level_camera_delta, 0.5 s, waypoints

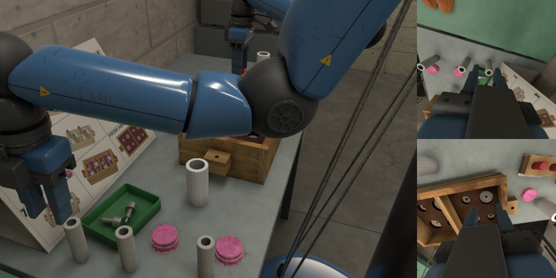R 93 400 985, 0 100 0, 36 1 93, 44. L -233 373 373, 0 100 0, -96 0 27, 35. Base. Camera 555, 0 55 83, 100 0 0

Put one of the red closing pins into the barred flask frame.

R496545658501499500500 L500500500 B500500500
